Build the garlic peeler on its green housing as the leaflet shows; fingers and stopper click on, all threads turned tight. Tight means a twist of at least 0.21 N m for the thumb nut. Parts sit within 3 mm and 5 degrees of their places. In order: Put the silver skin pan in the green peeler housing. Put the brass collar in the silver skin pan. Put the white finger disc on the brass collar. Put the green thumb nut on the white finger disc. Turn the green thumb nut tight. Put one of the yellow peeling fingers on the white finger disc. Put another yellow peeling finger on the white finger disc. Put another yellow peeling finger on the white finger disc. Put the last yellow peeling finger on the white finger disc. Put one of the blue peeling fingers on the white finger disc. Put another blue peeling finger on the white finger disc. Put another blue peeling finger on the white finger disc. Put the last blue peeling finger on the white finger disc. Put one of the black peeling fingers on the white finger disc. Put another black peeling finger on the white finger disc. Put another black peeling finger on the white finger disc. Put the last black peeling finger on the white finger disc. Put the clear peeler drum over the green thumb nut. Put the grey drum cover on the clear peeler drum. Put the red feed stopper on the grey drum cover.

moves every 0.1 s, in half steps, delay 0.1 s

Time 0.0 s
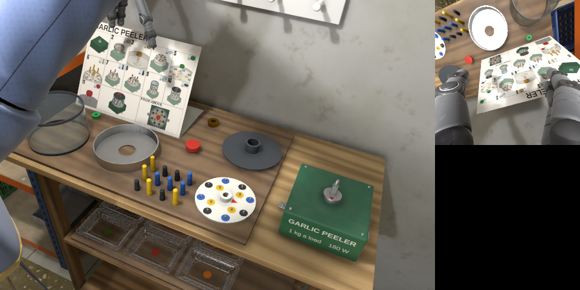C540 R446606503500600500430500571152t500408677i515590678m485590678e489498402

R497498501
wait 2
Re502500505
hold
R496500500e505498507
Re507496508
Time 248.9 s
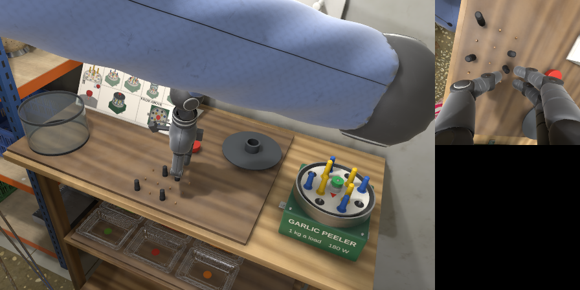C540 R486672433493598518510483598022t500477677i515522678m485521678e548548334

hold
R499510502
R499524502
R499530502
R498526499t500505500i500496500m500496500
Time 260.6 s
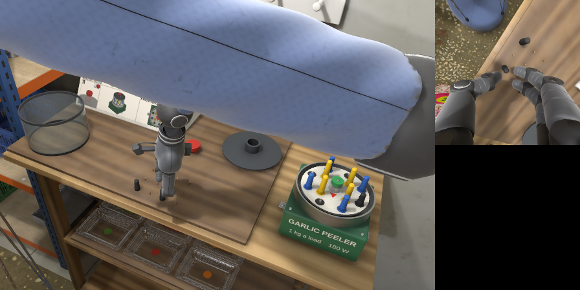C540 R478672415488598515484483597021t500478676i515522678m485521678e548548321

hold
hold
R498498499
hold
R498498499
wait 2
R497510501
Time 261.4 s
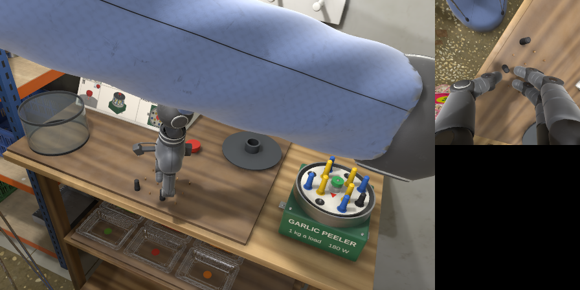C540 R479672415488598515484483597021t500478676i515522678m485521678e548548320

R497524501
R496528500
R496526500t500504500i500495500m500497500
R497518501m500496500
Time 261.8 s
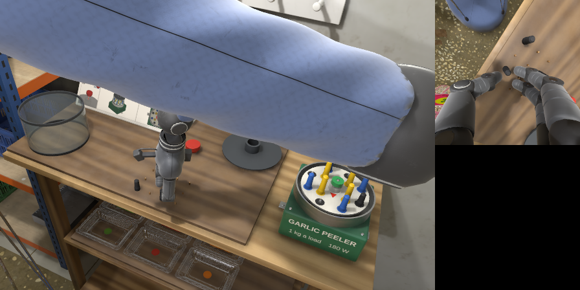C540 R479677415488598515484483597021t500478676i515522678m485521678e548550321

Rt500504500i500495500
R497498501t500504500i500494500m500496500
Rt500504500i500495500m500496500
Rt500504500i500494499m500496500
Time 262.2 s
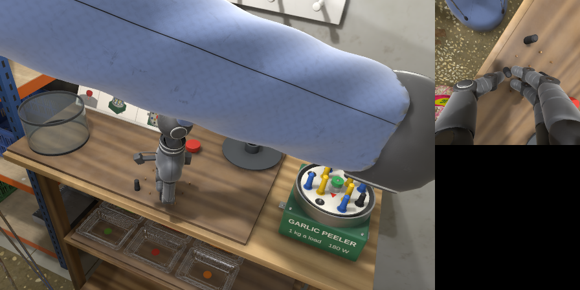C540 R479679415488598515484483597010t500483676i515515678m485516678e547552321

Rt500499500i500499499m500496500
R498498499t500499500m500496500
Rm500496501
Rm500496500
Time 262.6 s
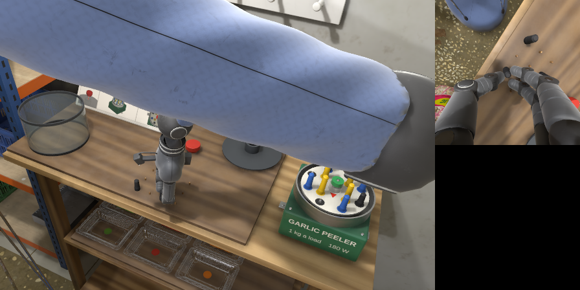C540 R479679414488598515484483597008t500483677i515514678m485512678e547552320

Rm500495500
Rt500516493i500488495m500489494
Rt500531483i500476489m500479488
R497494501t500540474i500467482m500472482
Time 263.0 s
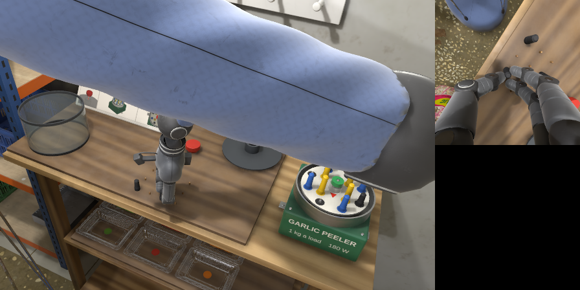C540 R479679414488598515484483597000t500487675i515514677m485503675e547552320

R497478501500498500500t500535477m500479487e505482498
R504460502i500464481
R529446502500494500500
R558440501500488500500
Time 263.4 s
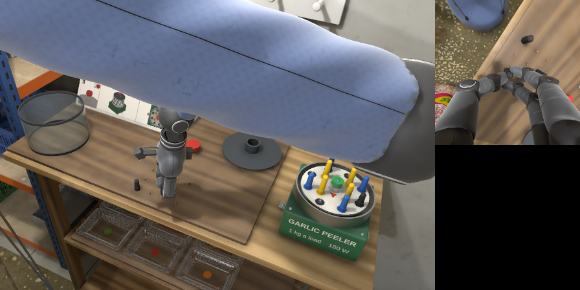C540 R480673415488598515483483597000t500490674i515514678m485497672e548549321

R584444504500488500500i500464480m500482489
R596454506498488499500e510450464
R603460507498488499500e508452472
R603460507498488499500e506456476
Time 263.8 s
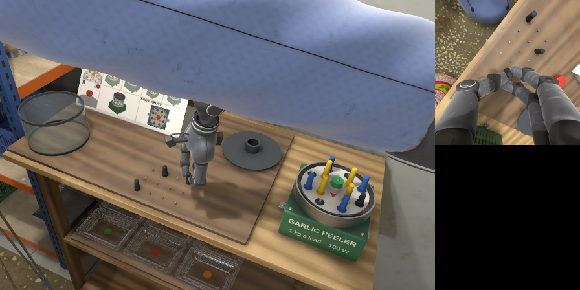C540 R499663416487598514474483595000t500490674i515514678m485497672e550538313

R603460507500488500500e504460475
R603458507500490500500
R604460505499490497500
R601460506499488497500
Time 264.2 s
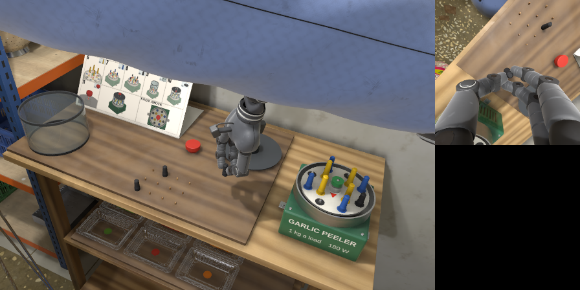C540 R522654417485598513466483593000t500490674i515514678m485497672e551529308

R601460506500488500500
R603460507500488500500e503472506
R603460507499488497500e503470511
R603460507499488497500t500533479i500463479e505472521
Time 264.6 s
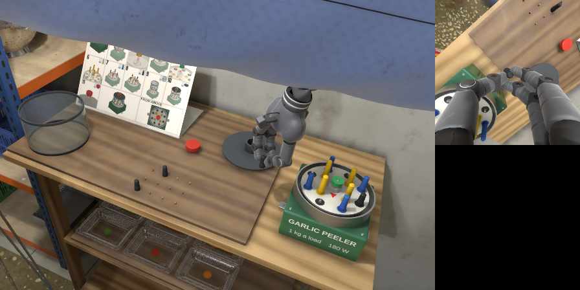C540 R545646418484598512458482589000t500490674i515514678m485497672e552523307

R603460507499488497500
R601458506499488497500
R601460506499490497500
R603462507498490499500
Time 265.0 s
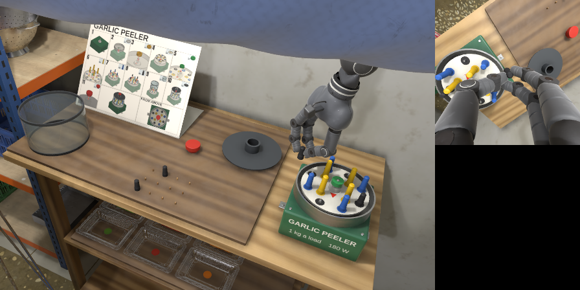C540 R568638419483598510450483585000t500490674i515514678m485497672e553517312

R604468508498488499500
R601480506499488497500e502488564
R581504505499486497500e498498567
R557528503499486497500e498512564
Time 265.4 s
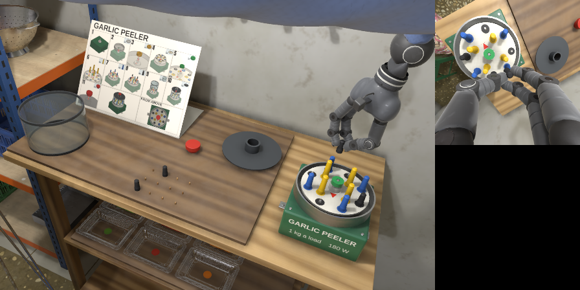C540 R591633420482598508443483580000t500490674i515514678m485497672e553514322

R527536501499492497500
R504528500499496497500
R496514498
hold
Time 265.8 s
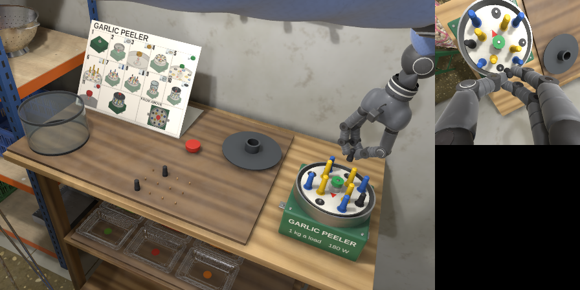C540 R597640421482598507438483576000t500490674i515514678m485497672e553516330

Rt500532480i500462478m500482489
hold
hold
hold
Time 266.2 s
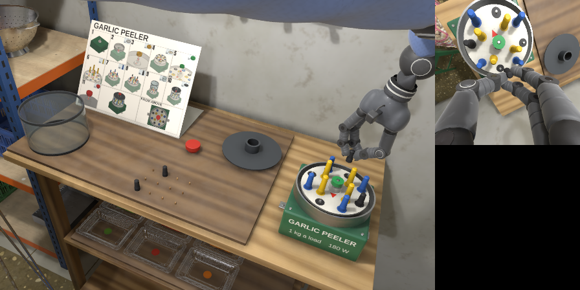C540 R597641421482598507438483576000t500490674i515514678m485497672e553516330

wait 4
R495494502
hold
R496496500
hold
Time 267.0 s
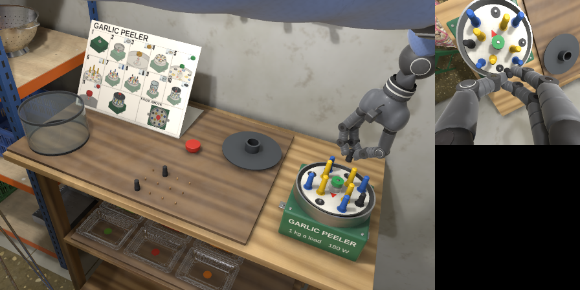C540 R596640421482598507438483576000t500490674i515514678m485497672e553516330

hold
R508510493504500500500
R516524488506500501500t500532481i500461477
R511536488506500501500
R506540494
